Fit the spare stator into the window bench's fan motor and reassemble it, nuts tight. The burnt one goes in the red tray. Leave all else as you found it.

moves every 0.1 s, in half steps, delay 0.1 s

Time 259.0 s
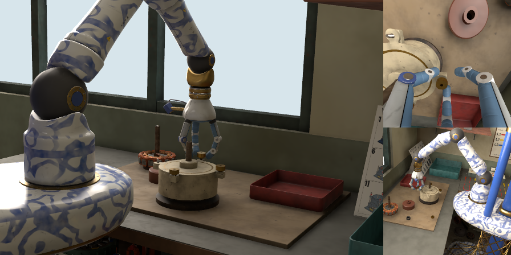C511 R506589627500600500577500564038t500474646i522513646m474515647e470477573

R457498504
R458500477m503498499
R481500460
R509500450m498496500
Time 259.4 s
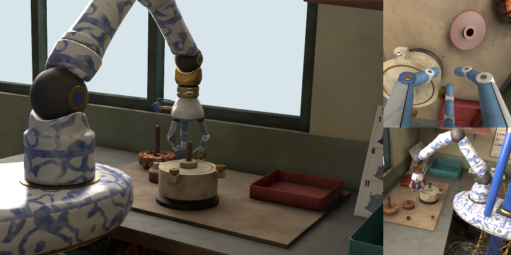C511 R498588625501600500577499564032t500474646i522513646m485515644e466474571

R533502461m493499502
R543504480m488501504
R542504503m488506505
R531502519m491506504
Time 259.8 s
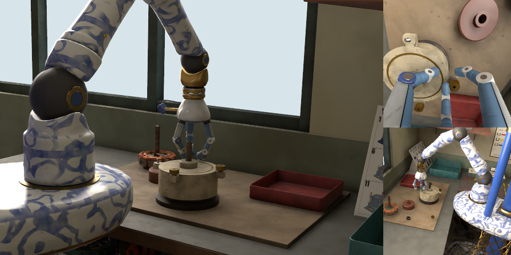C511 R505589620500600500577500564036t500474646i522513646m476510646e469474569

R514500528
R500500534m501502500
R482500533m504500498
R468498526m505499498
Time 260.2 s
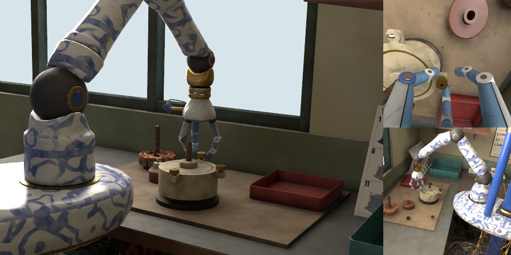C511 R506589626500600500577500564038t500474646i522513646m474515648e470477573

R457498504m504498498
R459500480m503498499
R483500461
R511500451m498497501
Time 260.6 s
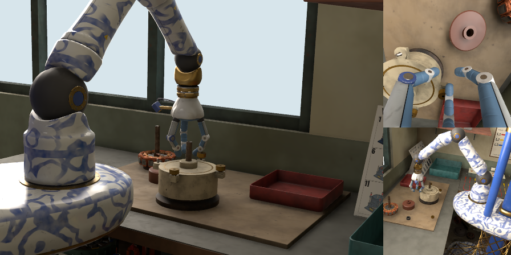C511 R498588624500600500577499564032t500474646i522513646m485514644e466474571

R533502461m493499502
R540504481m489502504
R540504502m489506505
R534500517m493506503
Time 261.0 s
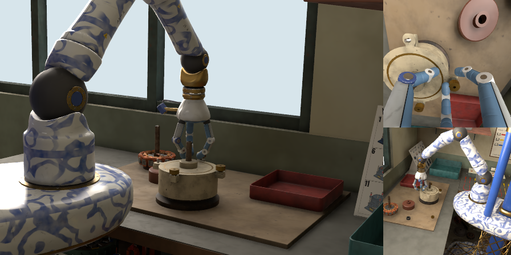C511 R505588620500600500577500564035t500474646i522513646m476509646e469474569

R528500511m496505502
R523500499m500502500
R515500494m503500499
hold
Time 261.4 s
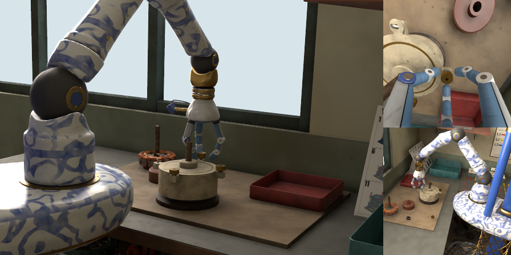C511 R510589621500600500577500564038t500474646i522513646m475514648e472476570

hold
hold
R492500502
R484502507m501500500
R484500521
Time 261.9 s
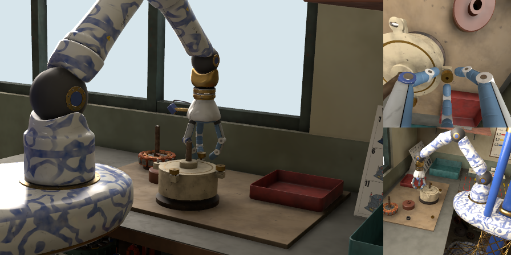C511 R509589621500600500577500564036t500474646i522513646m477513647e471475570

R487500532
R479500534
R467500527
R457500504
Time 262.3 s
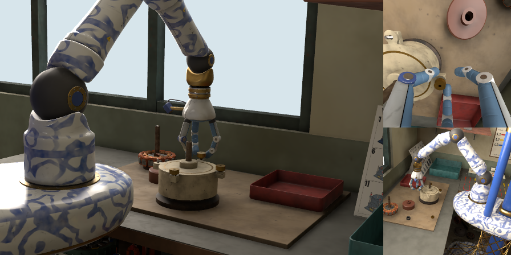C511 R505589627500600500577500564037t500474646i522513646m477514647e469477574

R460500478
R483500461m500497499
R510500453
R533502461m490496502
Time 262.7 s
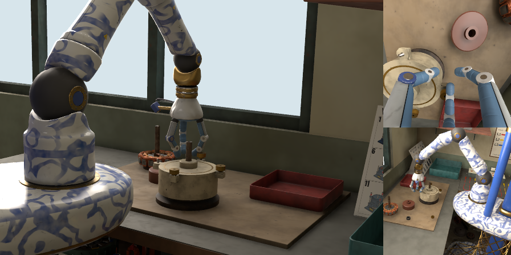C511 R498588624501600501576499564031t500474646i522513646m488513643e466473570

R541504479m486501504
R540504502m487507505
R532502517m492506503
R514500528
